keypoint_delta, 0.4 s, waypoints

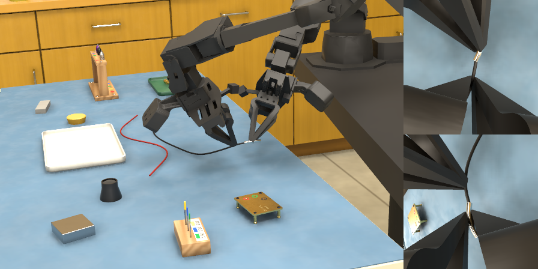R 77 409 1169, -38 69 -62, -5 65 76, 5. L 32 412 1157, 43 87 23, 12 20 -97, 2. Camera 455, -2 32 95, 100 5 0

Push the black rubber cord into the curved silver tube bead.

R500500500500503503500497497 L501500502498499505503499496
